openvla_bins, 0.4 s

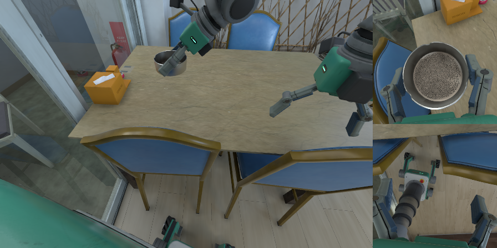R 245 -3 306, 0 66 75, 93 27 -24, 116. L -52 -177 437, -69 37 62, 20 -73 65, 92. Base. Camera 1239, 0 -66 -75

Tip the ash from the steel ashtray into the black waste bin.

128 128 128 128 128 128 255 128 128 128 128 128 128 182 122 35 107
